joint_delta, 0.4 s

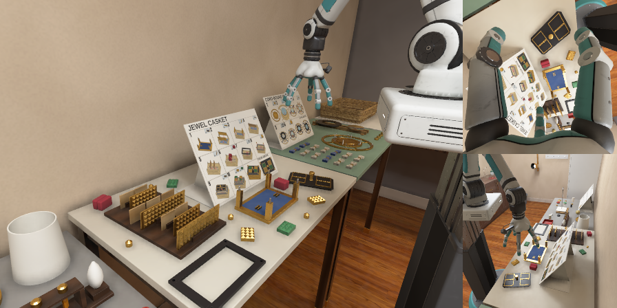R joints 41 18 119 0 42 -131, 398 -296 332, 0 0 -100, 0 100 0, 158, tips 0 -90 147, 85 -28 147, 53 73 147, -53 73 147, -85 -28 147. Torso joints 867. Base. Camera 242 843 518, 35 -87 -35, -92 -38 5

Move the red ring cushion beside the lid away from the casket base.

R502496504501500498500 B489503500
